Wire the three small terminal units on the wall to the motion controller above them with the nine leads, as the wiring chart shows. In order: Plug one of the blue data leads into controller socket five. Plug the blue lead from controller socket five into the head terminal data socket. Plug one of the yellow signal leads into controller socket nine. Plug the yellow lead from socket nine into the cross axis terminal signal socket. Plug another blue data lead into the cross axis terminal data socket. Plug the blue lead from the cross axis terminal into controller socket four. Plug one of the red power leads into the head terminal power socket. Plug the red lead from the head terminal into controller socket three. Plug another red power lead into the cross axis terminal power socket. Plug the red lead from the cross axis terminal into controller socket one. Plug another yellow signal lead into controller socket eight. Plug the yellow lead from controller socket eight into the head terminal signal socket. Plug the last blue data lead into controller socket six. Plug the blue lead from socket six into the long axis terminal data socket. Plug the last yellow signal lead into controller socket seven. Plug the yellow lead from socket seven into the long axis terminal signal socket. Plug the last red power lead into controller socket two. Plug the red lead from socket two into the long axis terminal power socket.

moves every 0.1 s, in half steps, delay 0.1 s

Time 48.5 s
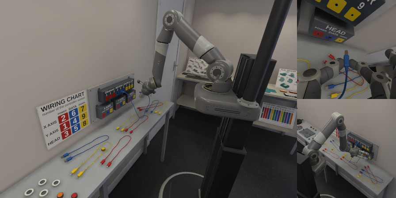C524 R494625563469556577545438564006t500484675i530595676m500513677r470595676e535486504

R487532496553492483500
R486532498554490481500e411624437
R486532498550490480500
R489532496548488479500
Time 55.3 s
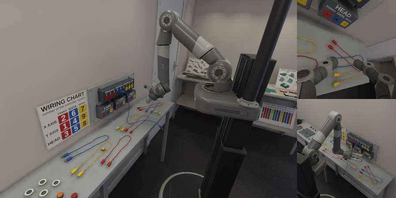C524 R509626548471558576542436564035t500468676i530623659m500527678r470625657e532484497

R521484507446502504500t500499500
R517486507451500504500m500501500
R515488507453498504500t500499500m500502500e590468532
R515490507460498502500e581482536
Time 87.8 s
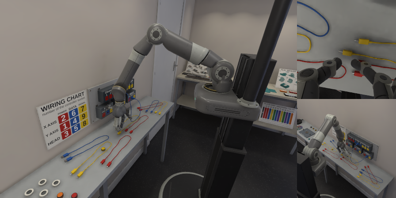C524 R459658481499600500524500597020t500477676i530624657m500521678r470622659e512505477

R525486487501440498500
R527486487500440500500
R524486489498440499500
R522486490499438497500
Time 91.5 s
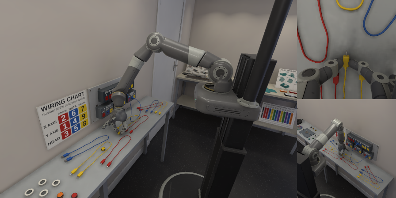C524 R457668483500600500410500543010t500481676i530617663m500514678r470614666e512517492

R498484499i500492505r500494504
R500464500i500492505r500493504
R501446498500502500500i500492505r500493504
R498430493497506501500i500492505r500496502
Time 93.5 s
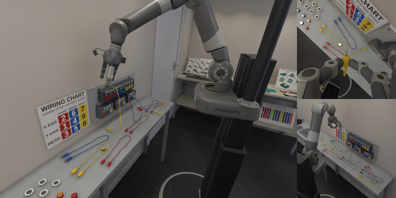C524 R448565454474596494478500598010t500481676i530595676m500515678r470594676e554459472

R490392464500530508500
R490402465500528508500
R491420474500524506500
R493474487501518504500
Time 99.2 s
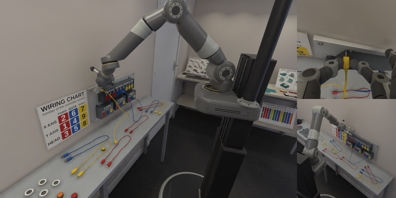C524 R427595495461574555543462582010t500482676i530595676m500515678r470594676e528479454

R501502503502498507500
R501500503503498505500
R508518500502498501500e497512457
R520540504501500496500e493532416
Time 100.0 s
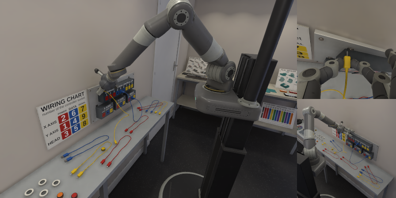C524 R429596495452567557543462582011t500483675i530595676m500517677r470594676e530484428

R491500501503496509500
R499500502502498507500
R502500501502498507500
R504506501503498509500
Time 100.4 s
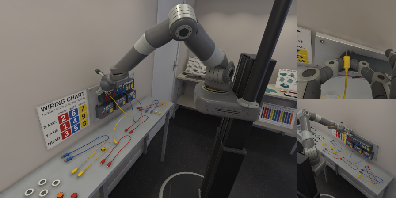C524 R428596495446563557543462582011t500482676i530595676m500516678r470594676e531493414

R502506501508494513500
R500504500509492518500
R500504500511492520500
R499504502512492521500
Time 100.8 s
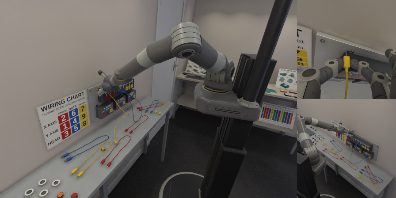C524 R428596495439555557543463582011t500482676i530595676m500516678r470594676e534510398

R502504501512490523500
R502506501512488523500e527634454
R499504502509492518500
hold
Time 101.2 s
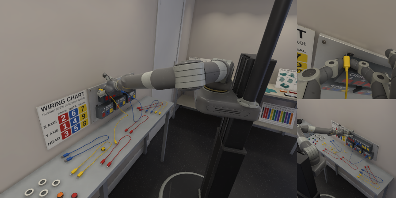C524 R428597495428541556543463582011t500482676i530595676m500516678r470594676e538537385

hold
hold
hold
hold
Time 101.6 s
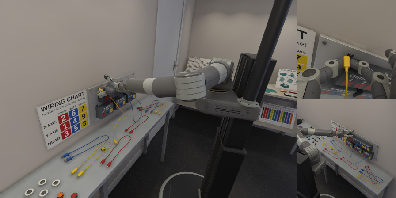C524 R428597495425536556543463582011t500482676i530595676m500516678r470594676e539543384

hold
hold
R509496497t500508497i500502499m500486494r500503499e505488497
R523488493t500518492i500506497m500473486r500507497e513464492
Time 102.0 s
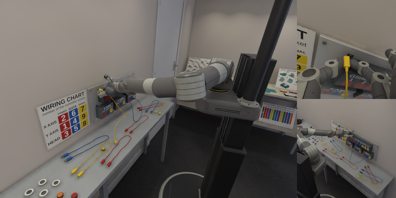C524 R428597495425536556543463582011t500482676i530595676m500516678r470594676e540543384

R540480492500498494500t500528486m500459475e513426498
R554478496498496487500t500530484i500502499m500456472r500501500e513396506
R555488513494494479500i500498501r500497501e500378527
R547496525493492475500i500496502r500496502e486370550
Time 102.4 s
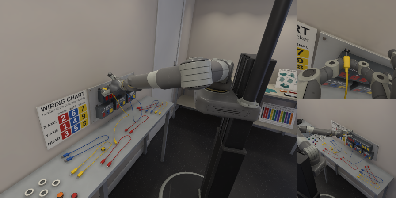C524 R436593494426539554540461583008t500483675i530600674m500515677r470600674e543529383

R546502533494492471500i500496502r500496502
R554502536494492467500
R561500538495490463500
R563502539496490459500
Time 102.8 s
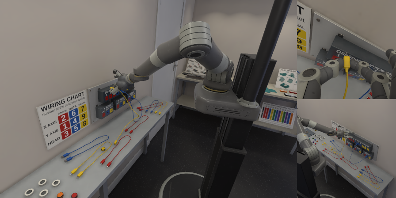C524 R446594499432554549529458586008t500484675i530596676m500515677r470596676e540502396

R561504540498492460500e510384614
R555502540500494466500e514406609
R553504539501496471500e517416614
R551506543499496475500e520422625
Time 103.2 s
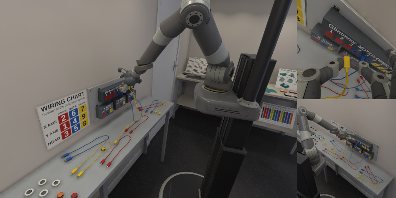C524 R461595508448574543508454588008t500484675i530596676m500515677r470595676e542479418

R550508555495500482500e514440622
R552512569491504489500e509458612
R550518576486508498500e488488578
R543522583480512511500e466514548
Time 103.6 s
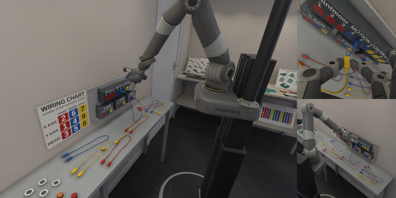C524 R471596518458581541501455589008t500484675i530596676m500515677r470595676e545466442

R535524584476516522500e452528546
R528522586478520531500e449534555
R525522587480524536500e452536567
R524522585484526539500e455540578
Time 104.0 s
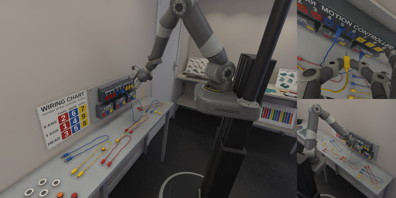C524 R481602538451581533518472594008t500484675i530596676m500515677r470595676e536471453

R523522582488526540500e457544583
R521522582489528541500e461548586
R508526574493526536500
R491530562498520527500
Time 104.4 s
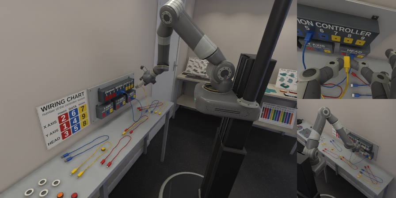C524 R486606556436568536542492590008t500484675i530596676m500515677r470595676e527481472

R479530546499512516500
R475522526500506508500
R482512511
R491504501
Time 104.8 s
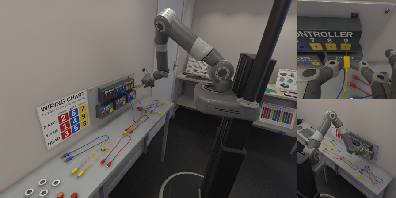C524 R482612567431559542552500585008t500484675i530596676m500515677r470595676e522490483

R498502499
hold
hold
hold
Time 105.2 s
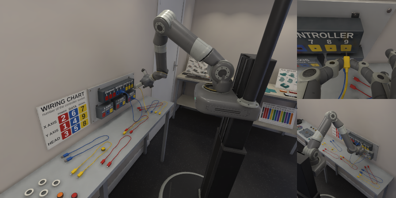C524 R481613567431559542552500585008t500484675i530596676m500515677r470595676e521491483

hold
hold
hold
hold
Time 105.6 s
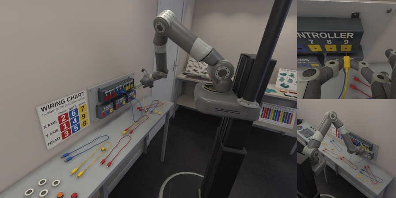C524 R481613567431559542552500585008t500484675i530596676m500515677r470595676e521491483

hold
hold
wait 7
R495500503500498500500
R490500505e496506499
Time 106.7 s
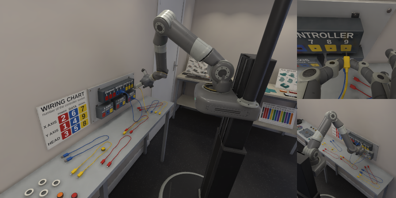C524 R481613567431559542552500585008t500484675i530596676m500515677r470595676e521491483

R489500507499498497500e497506497
R490500505
R490498505
R490500505
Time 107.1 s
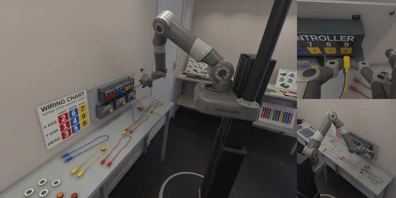C524 R479613569431560541551499586008t500484675i530596676m500515677r470595676e521492482

R491500503
R490500505
R487500507
R485500508
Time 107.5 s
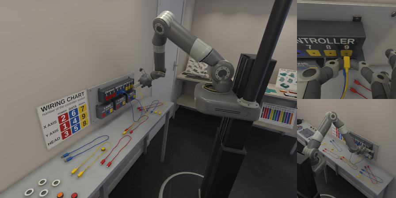C524 R477613569431560541551499586008t500484675i530596676m500515677r470595676e521492483

R485500508
R482498509
R480500511
R477500512
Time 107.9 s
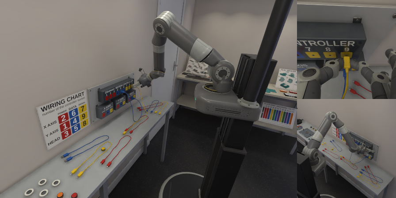C524 R476613570431560541551499586008t500484674i530596676m500515677r470595676e521492483

R475500513
hold
R497502501
hold
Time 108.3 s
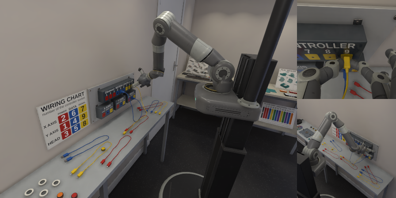C524 R475613570432560541551499586008t500484674i530596676m500515677r470595676e521492483

hold
hold
hold
hold
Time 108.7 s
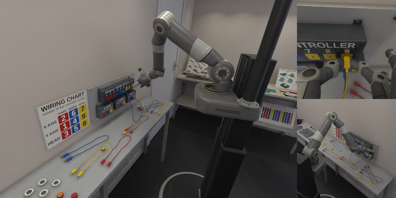C524 R475613570431560541551499586008t500484674i530596676m500515677r470595676e521492483

R495500503
hold
R497500503
Rt500522490i500499500m500465481
Rt500508497m500487495
Rt500499500i500501500m500501500
Rt500498500i500501500m500501500
R499500502
R509490497
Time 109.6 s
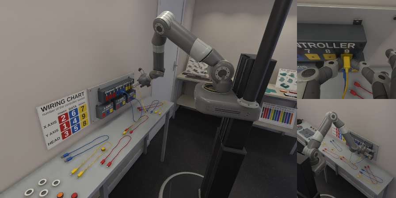C524 R475613570431560541551499586012t500482675i530596676m500517678r470595676e521492483

R524478489m500500499
R549474476497500497500e525462487
R568476464494500492500t500499499m500501499e531454482
R581480456493498487500t500499500i500511494m500503501r500511494e538448480
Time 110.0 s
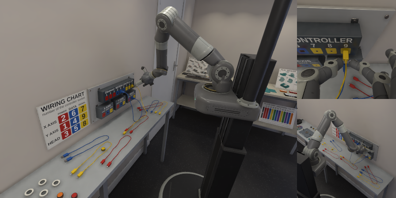C524 R483609566432562540551500586013t500481675i530596676m500517677r470595676e524487482

R589486450493498481500t500497501i500517490m500503501r500517491e545444476
R577490436503494471500t500497501i500519489m500503501r500520488e555436458
R553494422514490462500t500497501i500516489r500516489e560434441
R526500424521488460500i500513490r500513490e545452430
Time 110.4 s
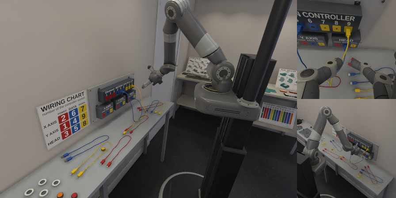C524 R501606554443572539548491587018t500479675i530614666m500520678r470612667e534474475

R506504433522488463500i500506495r500510492e521478421
R497510436524486463500i500503497e505496409
R494514433523482465500i500505496e494512400
R489516427525480468500i500504496e486526391
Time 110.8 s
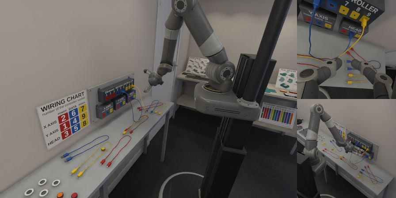C524 R502607539459578547532464588020t500478676i530620661m500521678r470624658e540468458

R484522424525476468500
R480528423522472469500
R475530425516470469500
R473530433510472469500
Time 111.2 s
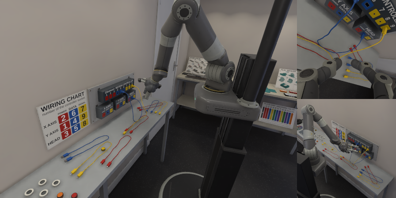C524 R499611524467579553508447584020t500478676i530624657m500521678r470624657e536476433

R472530441504474468500
R469530444498474466500
R465534443494472467500
R462538442489468467500
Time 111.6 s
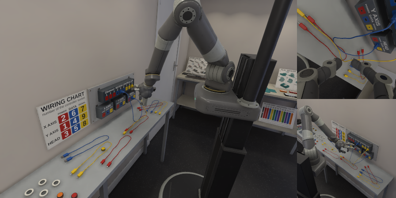C524 R492619508478585548472447580020t500478676i530624657m500521678r470624657e536479426

R460538448485464468500
R458536453480464471500e474488609
R455538457479464474500e473500607
R454542459475462480500e469512606
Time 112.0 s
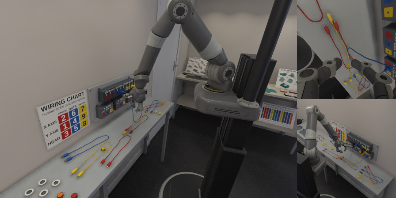C524 R483628496488593534440466573020t500478676i530624657m500521678r470624657e532477443

R451544462472462483500e467524605
R446552464471462485500e463540606
R445564468469460484500e457562612
R453570475473468487500e459570598
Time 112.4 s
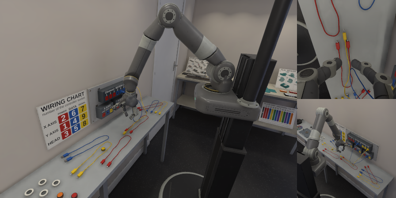C524 R472640487495599513417489555020t500478676i530624657m500521678r470624657e524483463

R467570484480480492500
R486558491489490496500
R497540497
R500522500
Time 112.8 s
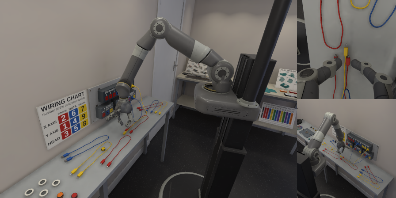C524 R466654484501600501410500544020t500478676i530624657m500521678r470624657e516498477

hold
hold
hold
R502518501
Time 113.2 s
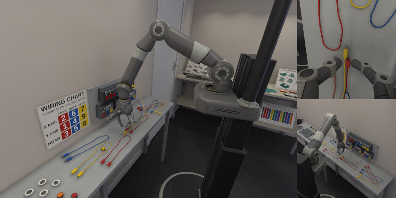C524 R466655484500600500410500544020t500478676i530624657m500521678r470624657e515500478

R503534499
R503544499
R503544499
R503536499499502502500
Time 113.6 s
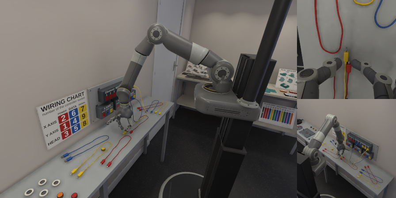C524 R467663484500600500410500544020t500478676i530624657m500521678r470624657e512505479

R501526498
R500518500
R500514500t500503500m500496500
R500508500t500504500
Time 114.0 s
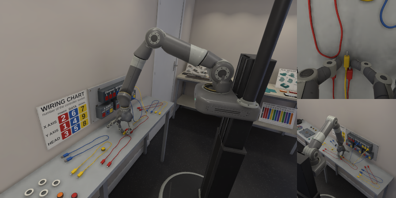C524 R467668483500600500411500545020t500478675i530624657m500521678r470624657e510510479

Rm500496500
Rt500504500m500496500
Rm500496500
Rt500504500m500496500
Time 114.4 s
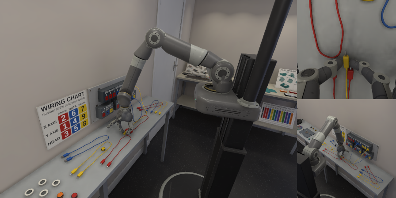C524 R467668483500600500411500545013t500480675i530624657m500516678r470624657e510511479

Rt500501500m500495500
Ri500499501m500497499
Rt500504498i500495504m500493497r500495504
Rt500507497i500493506m500490495r500493506
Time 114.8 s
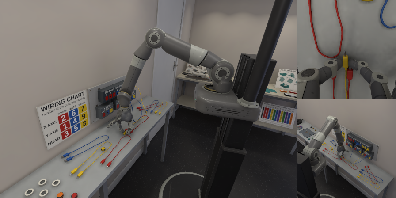C524 R467668483500600500411500545011t500480676i530624657m500514678r470624657e510510479

Ri500492506r500493506
R497506501t500507498i500492506r500492506
R497504501i500492506r500492506
R497494501i500492505r500492506
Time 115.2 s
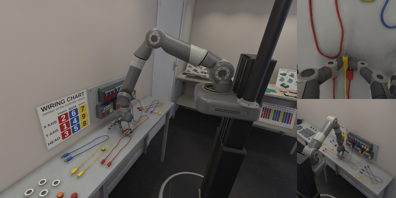C524 R467669483500600500411500545009t500481675i530615664m500513677r470615665e510511479

R497480501i500492505r500492505
R500458500t500507498i500492505r500492505
R506440502500502500500i500492505r500493504
R516426509496512499500i500492505r500492504
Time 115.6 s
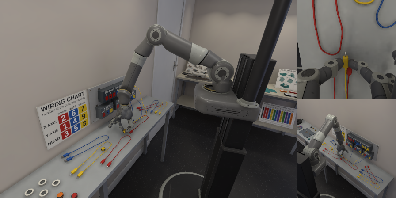C524 R467662483499600500411499545009t500481675i530606671m500513677r470606671e512506479

R532420518492524498500i500491504
R553416533489536496500i500493503r500494503
R571416541484548497500i500495502r500495502
R577416547482554498500
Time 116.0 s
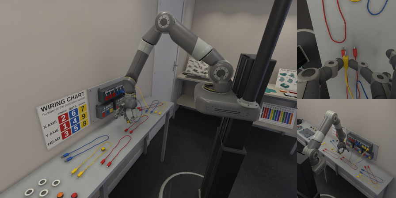C524 R474646487500600495420503560008t500482675i530596675m500513677r470599674e522491484

R576416551481556500500
R575416557480554502500
R573418562482552503500
R571418568482552505500
